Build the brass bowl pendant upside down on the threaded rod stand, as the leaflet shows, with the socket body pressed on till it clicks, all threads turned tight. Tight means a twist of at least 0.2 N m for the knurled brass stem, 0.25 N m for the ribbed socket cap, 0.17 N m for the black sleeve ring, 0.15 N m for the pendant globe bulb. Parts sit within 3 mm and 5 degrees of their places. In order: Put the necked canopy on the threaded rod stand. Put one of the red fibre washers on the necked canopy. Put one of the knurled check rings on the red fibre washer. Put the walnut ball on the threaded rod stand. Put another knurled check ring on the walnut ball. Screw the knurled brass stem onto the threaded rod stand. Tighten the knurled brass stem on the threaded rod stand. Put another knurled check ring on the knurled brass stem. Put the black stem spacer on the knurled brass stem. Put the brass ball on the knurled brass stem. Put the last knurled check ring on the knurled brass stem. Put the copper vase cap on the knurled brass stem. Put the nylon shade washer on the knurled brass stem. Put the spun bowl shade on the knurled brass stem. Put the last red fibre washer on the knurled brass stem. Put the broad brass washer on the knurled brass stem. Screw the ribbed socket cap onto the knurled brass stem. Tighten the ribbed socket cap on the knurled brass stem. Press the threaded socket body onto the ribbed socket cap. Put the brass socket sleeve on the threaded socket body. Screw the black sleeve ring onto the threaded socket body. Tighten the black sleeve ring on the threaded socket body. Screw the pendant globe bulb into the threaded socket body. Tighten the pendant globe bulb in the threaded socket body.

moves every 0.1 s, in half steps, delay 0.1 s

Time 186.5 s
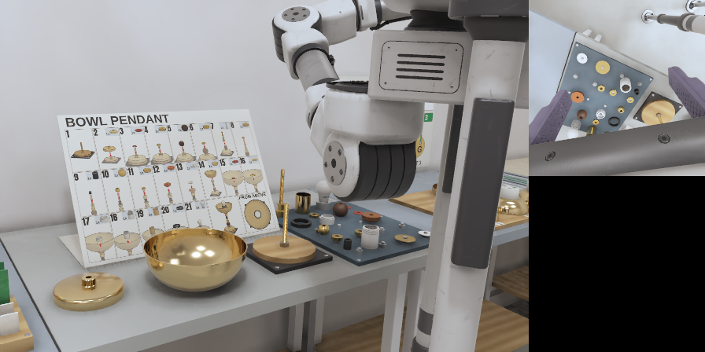C514 R603528518500600499472499404110e516495507

hold
R500496500
R500482500e500482500
R500466500e500464500
R502452499e500454500
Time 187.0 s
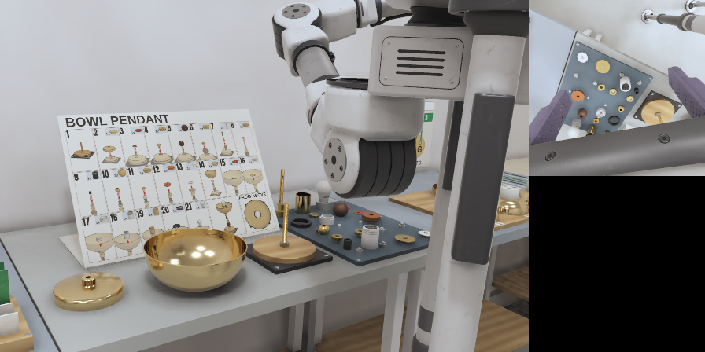C514 R603525518500600499472499404110e516493507

R500446500e502452499
R500448500e502452499
R500454500e500454500
R500456500e500456500
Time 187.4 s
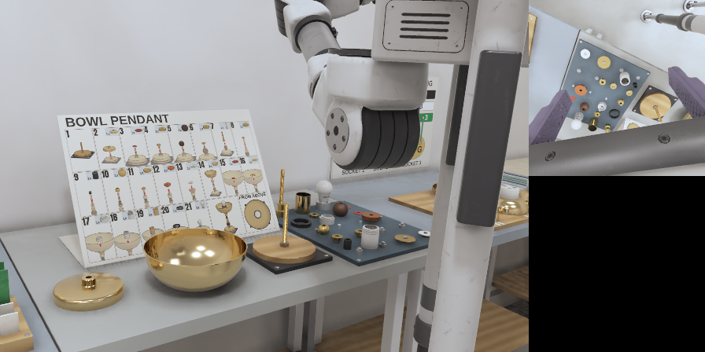C514 R603514518500600499472499404110e516483507

R500462500e498460501
R500476500e496468502
hold
hold
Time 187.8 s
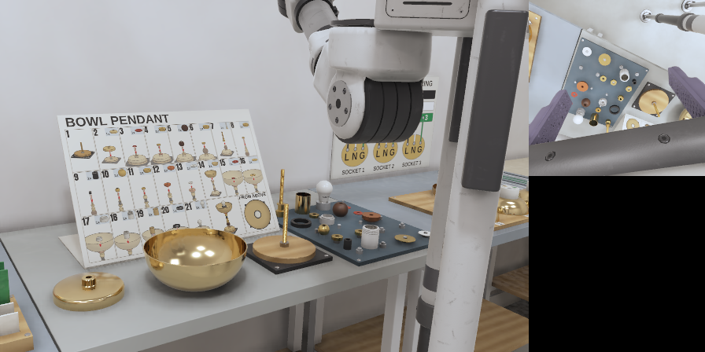C514 R603507518500600500472500404110e516474507

hold
hold
hold
R479506498
R458518499
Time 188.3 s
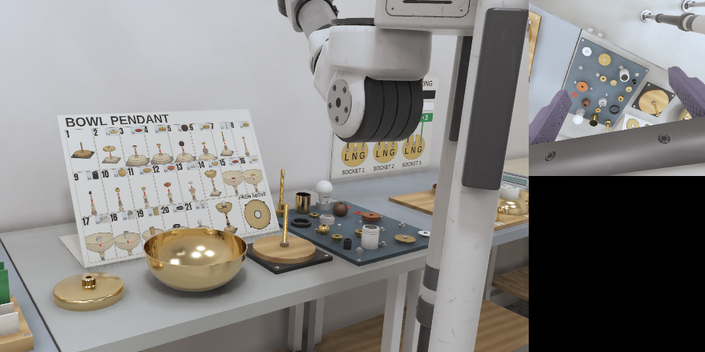C514 R603507518500600499472499404110e516474507

R436538501
R425554499
R420562499
R420562499
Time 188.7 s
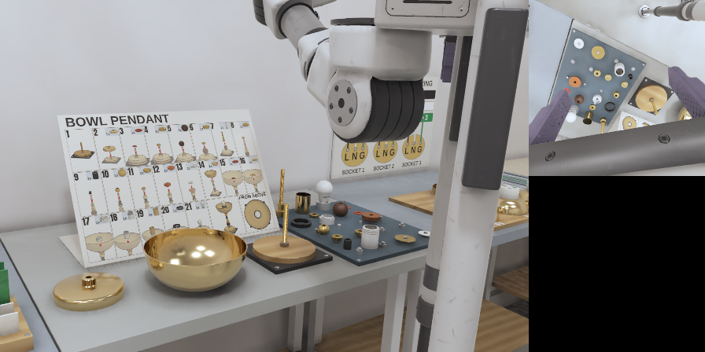C514 R591515518500600499472500404110e503479505

R420562499
R419562500
R419562500
R420562499
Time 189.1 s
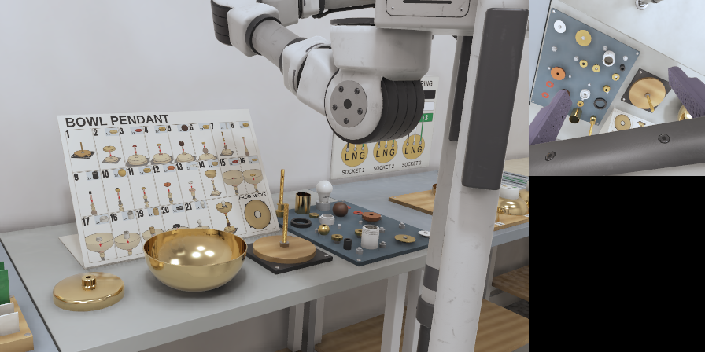C514 R571531518500600499472499404110e482492497

R420562499
R420562499503500501500
R420560499
R420560499e444554440
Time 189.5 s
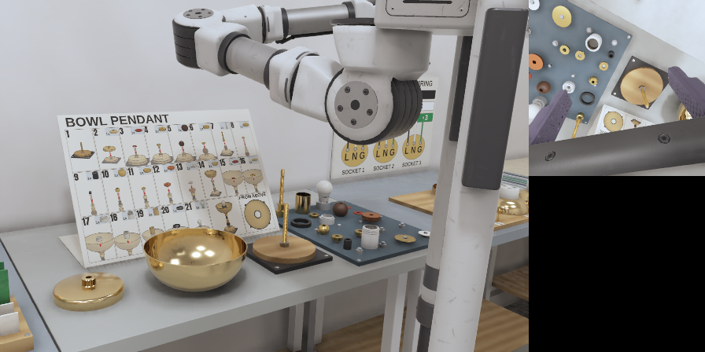C514 R556543518500600500472500404110e470500488

R420562499
R420562499
R420562499
R420562499
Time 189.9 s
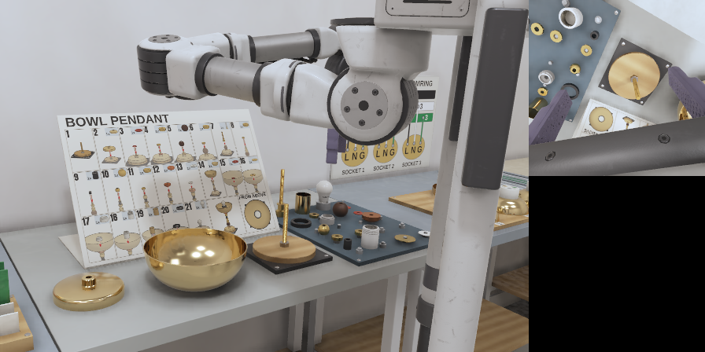C514 R538556518500600500472500404110e459511474

R422560498
R428556500
R445550501
R467540500
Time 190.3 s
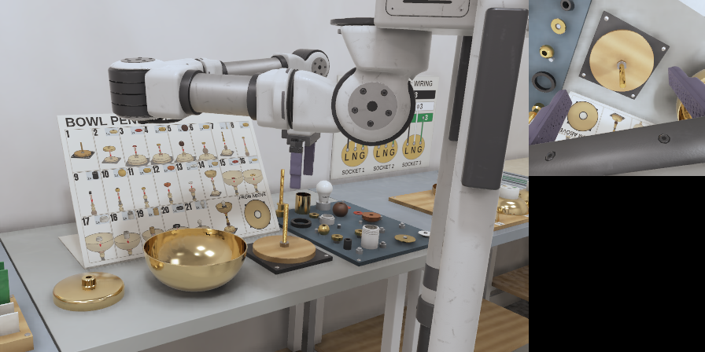C514 R521570517500600500472500404110e452520458

R485522500
hold
hold
hold
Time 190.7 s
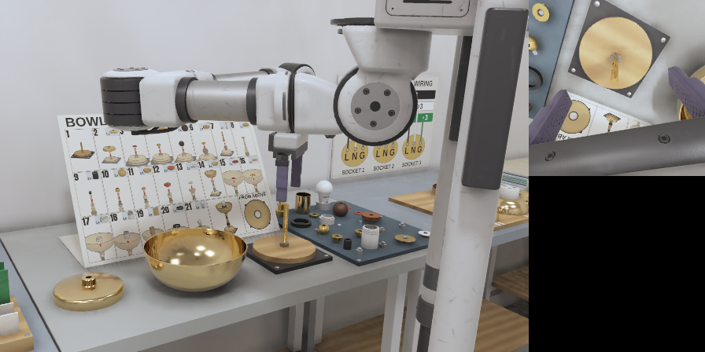C514 R517575517500600500472500404110e451522454

R482496489500500500460
R460492474500500500460
R438500460500500500460e487508420
R423510452500500500460
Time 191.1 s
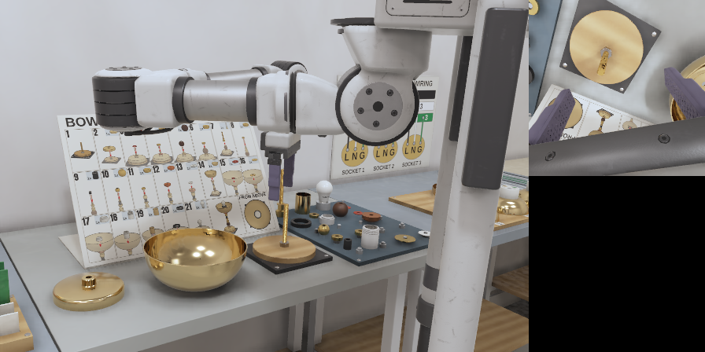C514 R509575513500600500472500404088e449523444

R415516449500500500460
R414516447498500501463
R414514447
R413514450
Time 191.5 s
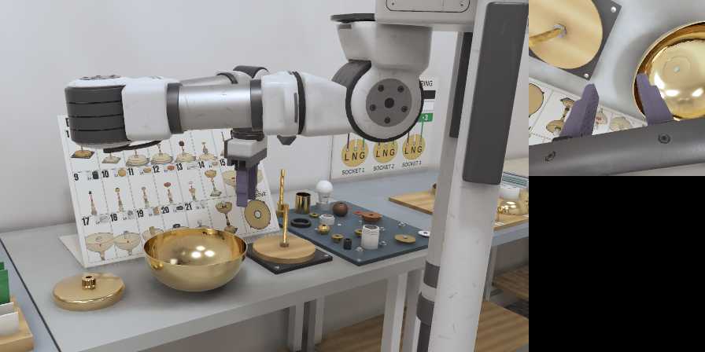C514 R492578502501600500472500404037e448524425

R413516450e517506408
R415516449e521508411
R414514447e525506420
R414514447499500503500e527502428
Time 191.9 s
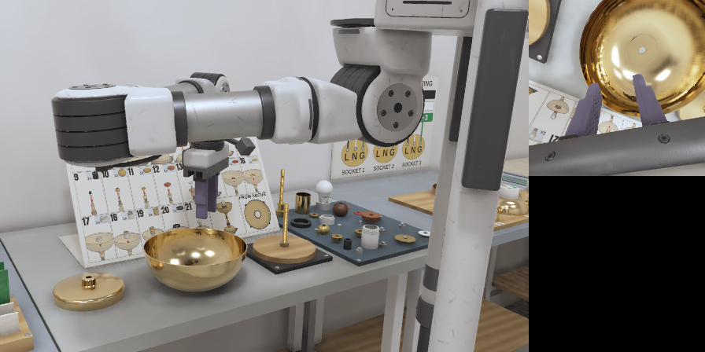C514 R474581491501600500472500404036e452525405

R415516449
R415516449
R415516449
R415516449
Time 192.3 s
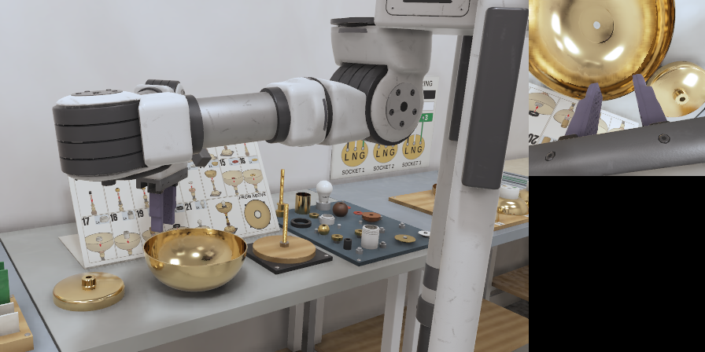C514 R455584480500600500472500404036e458526390

R415520449498498501500
R415524449e517510475
R422534454
R433544460
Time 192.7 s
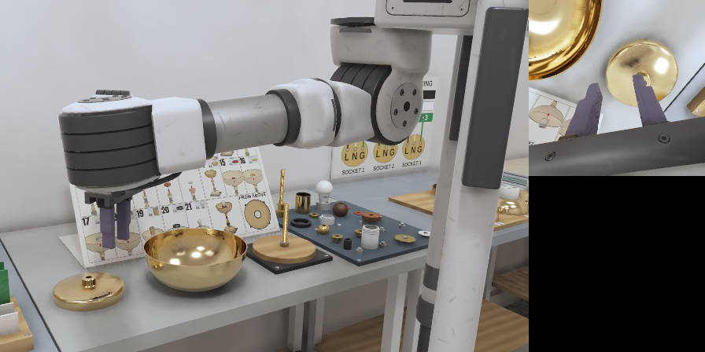C514 R436589469500600499473499404036e463526382

R454546473
R478542486
R494526496
hold
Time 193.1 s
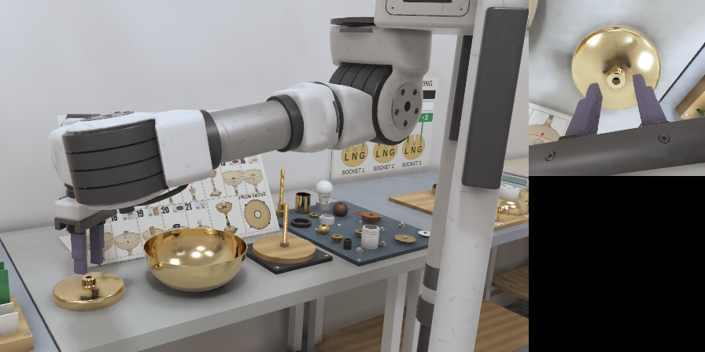C514 R428599463500600499473499404036e464530381

hold
hold
R497512503
R496524506
R497526503
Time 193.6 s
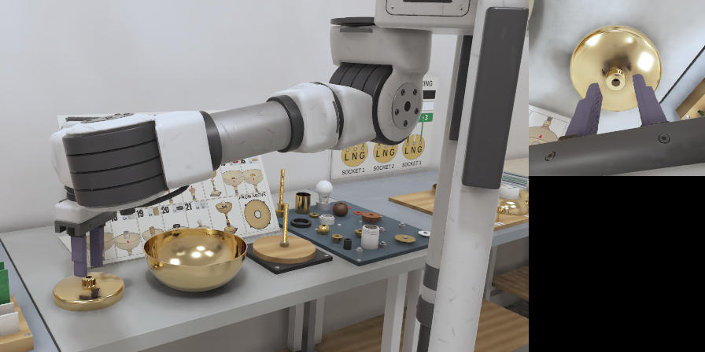C514 R428600464500600499473499404036e464531381

R500522500
hold
R500504500
hold
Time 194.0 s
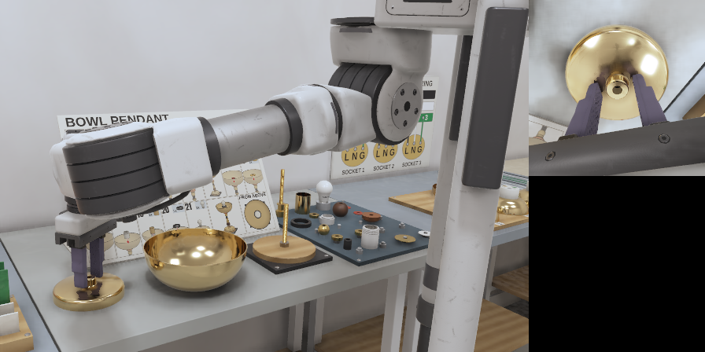C514 R428604464500600499473499404036e464533382

R500500500500502500464
hold
R500502500500500500500
hold
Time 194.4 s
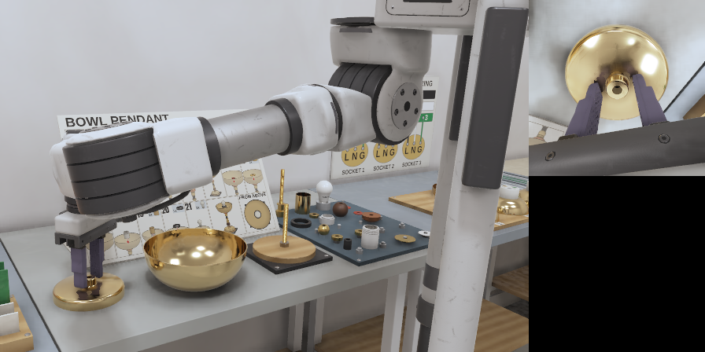C514 R428604464500600499472499404036e464533382

hold
hold
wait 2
R501478502
R506454504
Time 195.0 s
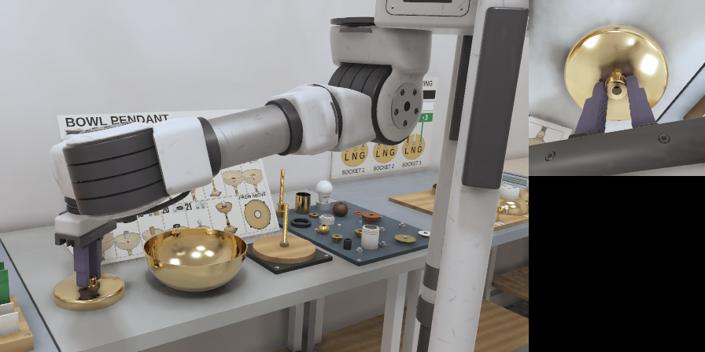C514 R428605464500600499472499404023e464533382

R518428510e497472497
R529414515e496468500
R546416527
R561430538
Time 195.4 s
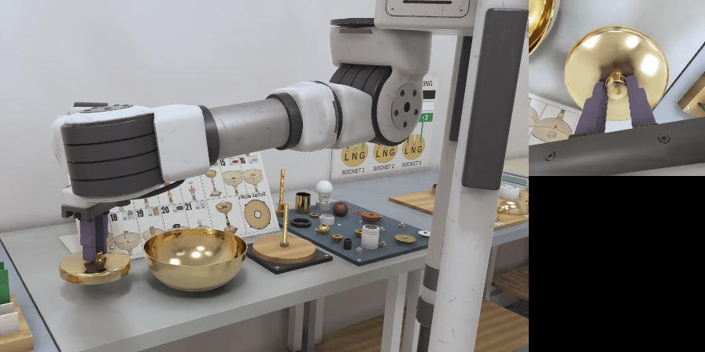C514 R431591466500600499472499404023e463527381

R576452546
R583470552
R587480555
R587484555
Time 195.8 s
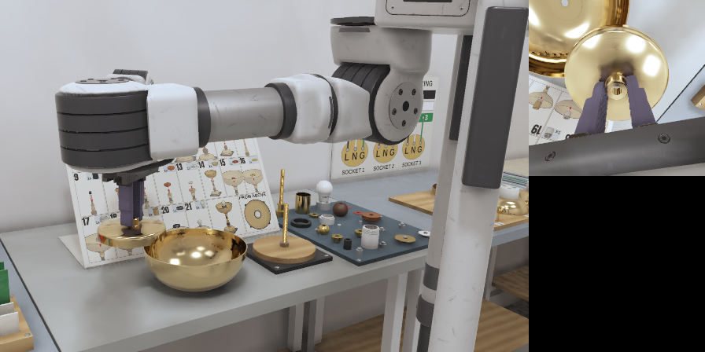C514 R447579476500600499472499404023e460522386

R587484555
R589484554e473500561
R589486554e473500572
R589486554e475498580
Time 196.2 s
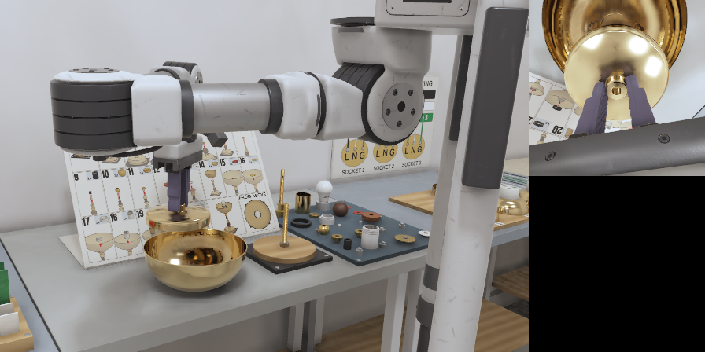C514 R466576488499600499472498404023e454520398

R588484557
R588484557
R587486555
R589486554
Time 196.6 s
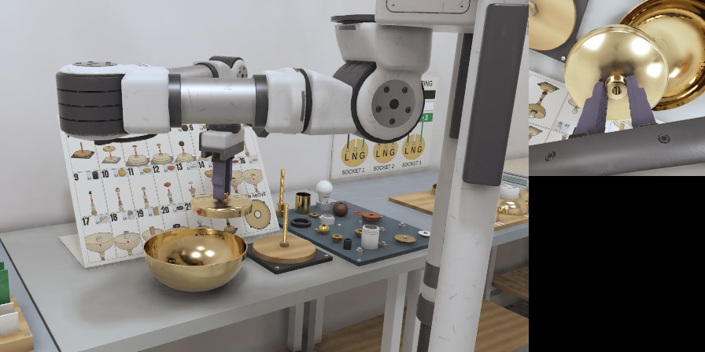C514 R485573500499600498472498404023e449519417

R589488554
R587492555
R584502554501500497500
R577512548
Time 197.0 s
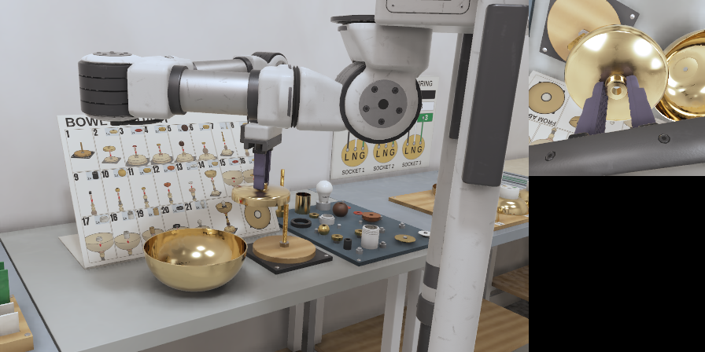C514 R507570514499600498472498404023e449516447

R549528530
R524538513
R506526504
hold
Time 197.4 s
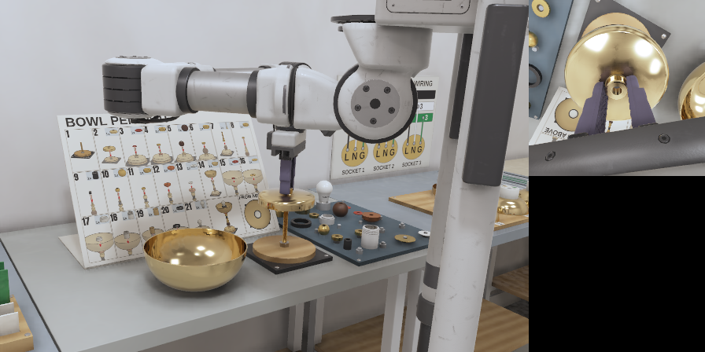C514 R516576519500600498472498404023e451518455

hold
hold
R499502498
R499504498
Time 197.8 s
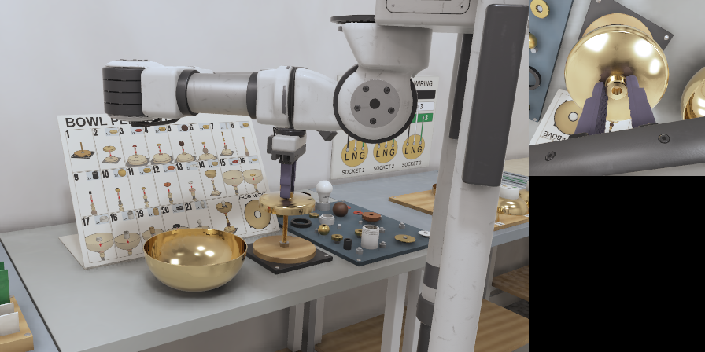C514 R516577519500600499472499404023e451519455

R500506500
R500508500
R500510500
R500510500
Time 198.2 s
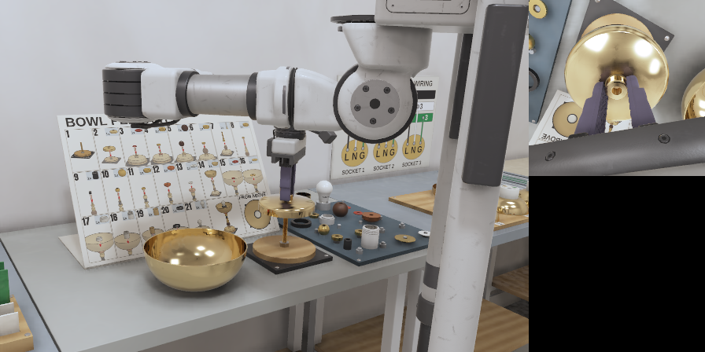C514 R516579519500600499472499404023e451520455

R500508500
R500508500e499514498
R500510500e499514498
R500508500
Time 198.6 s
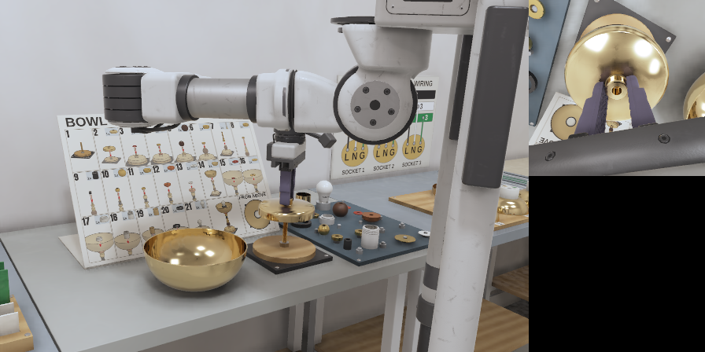C514 R516581519500600499472499404023e451522455

R500506500
hold
hold
hold
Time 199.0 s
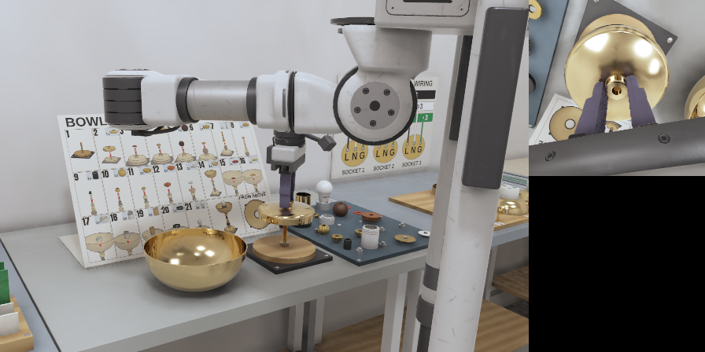C514 R516582519500600499472499404023e451523455

R500520500
R500544500
R501558502
R503560501500500500511
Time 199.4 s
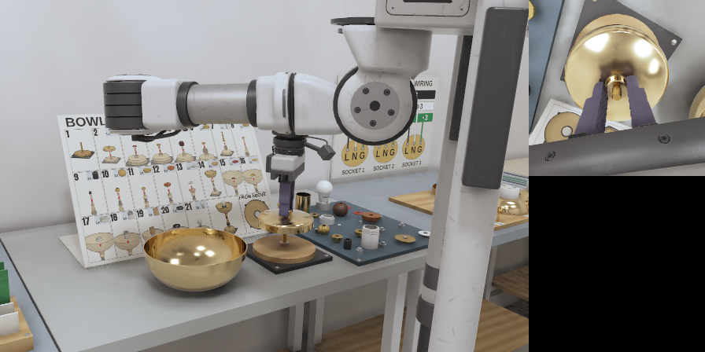C514 R515589519500600498472498404023e451525455

R503550501
R503536501
R503518501
R503506501
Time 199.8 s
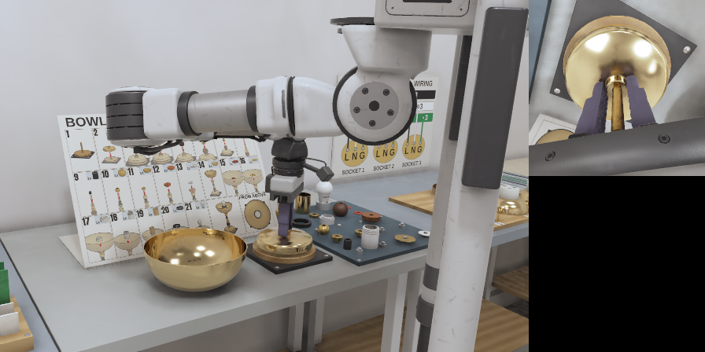C514 R516599519499600498472498404027e452530455

R500500500
hold
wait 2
R500472500
R498440501
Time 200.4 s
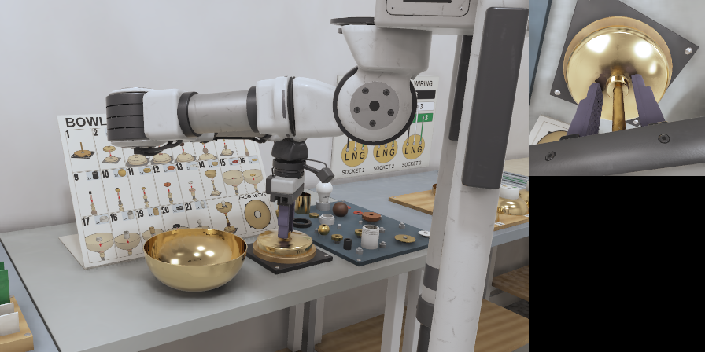C514 R516599519500600499472498404034e452530455

R499414498e494464496
R504406505500498500506
R522428534500494500500
R545460565500492500500
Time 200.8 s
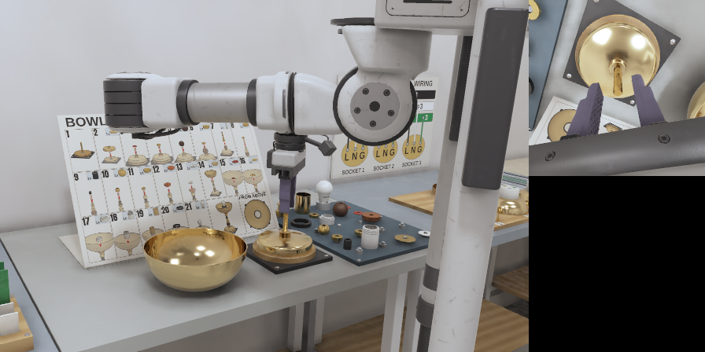C514 R516582520500600499473499404034e451523456

R560492583497490499500
R562512588499488498500
R562522588500488500500
R564524587500488500500
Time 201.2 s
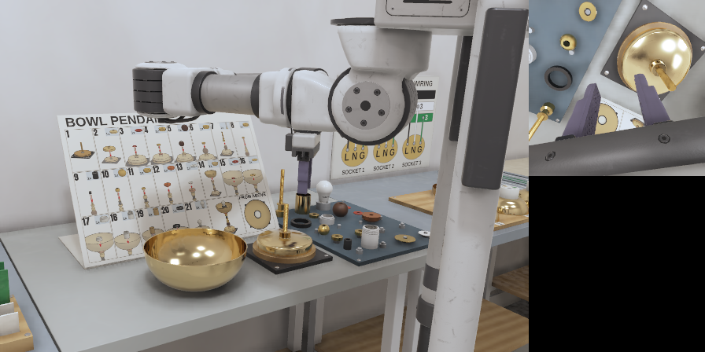C514 R529579538500600498481498402040e463520481

R564524587500488500500e564516583
R562526588502490499500e567522575
R562526588502490499500
R562526588502488499500
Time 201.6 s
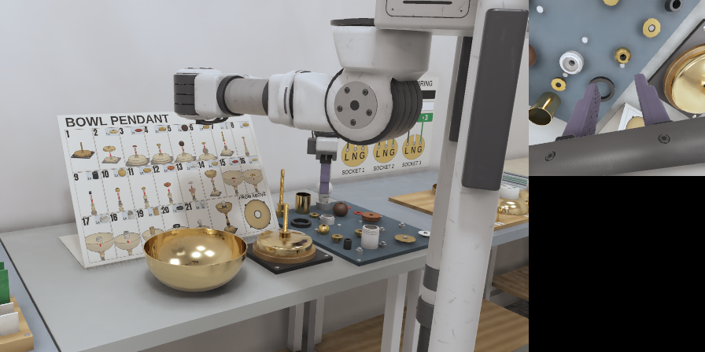C514 R543584557500600498489498401040e478524498

R562528588501488502500
R561528589501488502500
R562526588502488499500
R561528589502488499500
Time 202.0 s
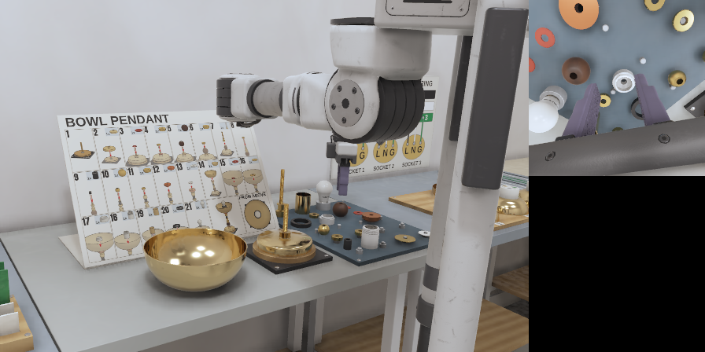C514 R555588574500600498497498400040e492525509

R558536583503490501500
R550546572503490501500
R529552544
R508550518
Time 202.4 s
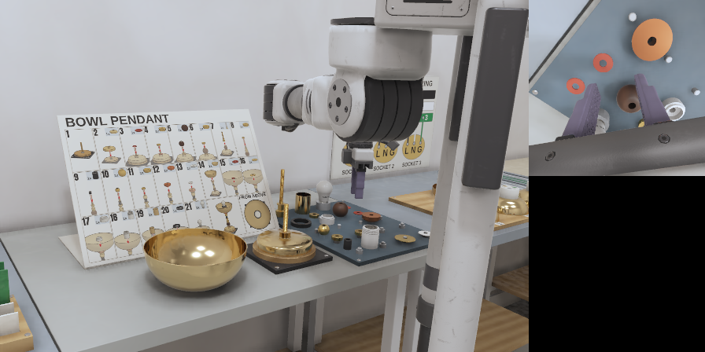C514 R569597592500600498506498400040e518530518

R498534505
hold
hold
R500500500500498500500
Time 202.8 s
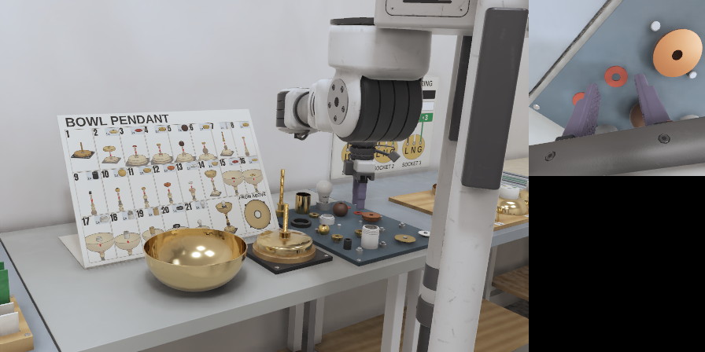C514 R569602593500600499506499400040e519532518

hold
hold
R503510501
R504522500
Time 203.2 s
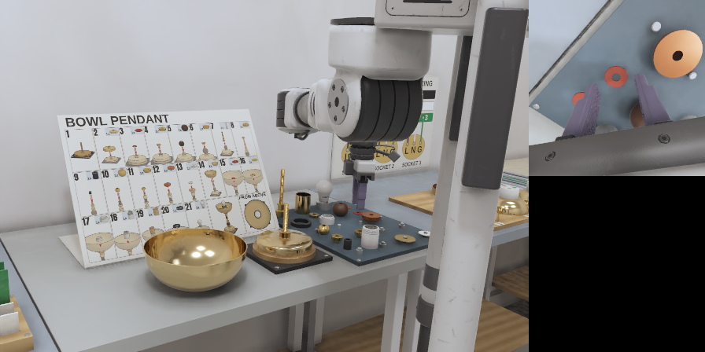C514 R569602593500600499507499400040e519532518

R504524500
R500520500
R500512500
hold
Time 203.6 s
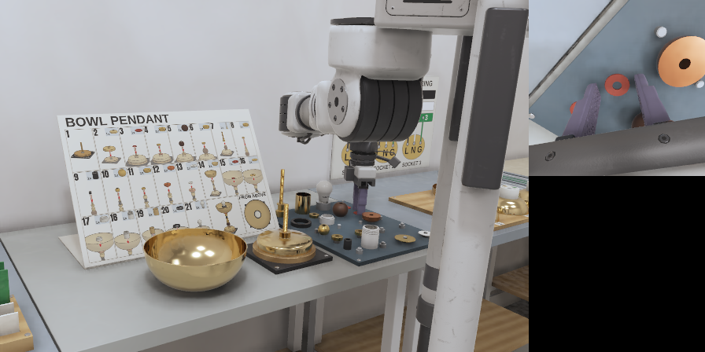C514 R569607593500600499507499400040e521534518

R500500500500500500481
R500502500
hold
hold
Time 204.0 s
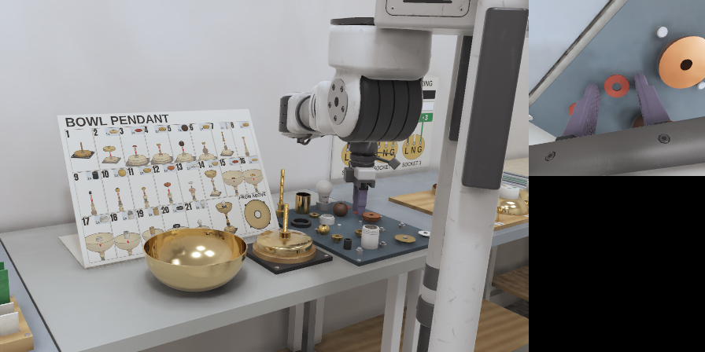C514 R569607594500600499507499400027e521534518

hold
hold
R500502500500500500493
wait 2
R500478500
R499452498500500500504
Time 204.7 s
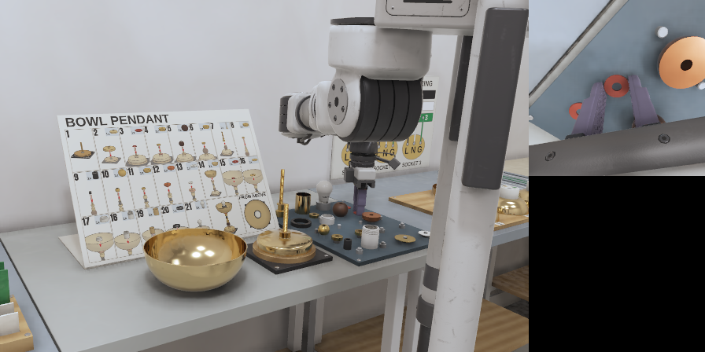C514 R569606593500600499507499400027e520533518

R488430483500498500500
R473426464500494500500
R455442441500490500500
R443464423498490501500e396494460
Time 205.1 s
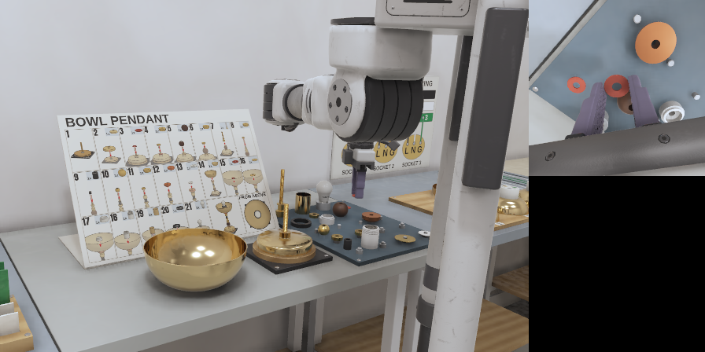C514 R564592586500600500511500401027e507526515

R436476413497490499500e394498452
R437478410497488499500e401494447
R437478410498488501500e406496440
R437478410498488501500e414496436
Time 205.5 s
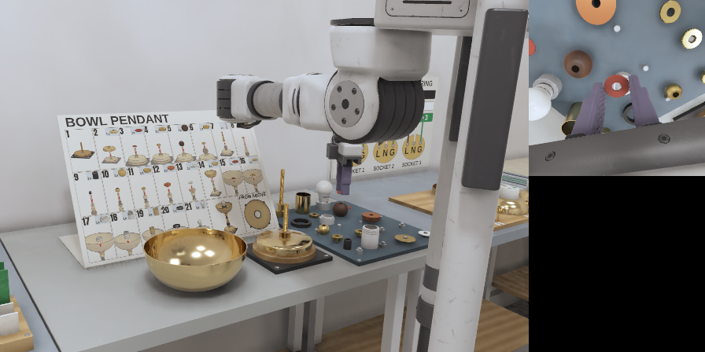C514 R550587567500600500519500402027e485525504

R435478411499488498500e418490432
R435480411498488501500e423488428
R435480411498488501500e430488424
R437478410498488501500e434492418
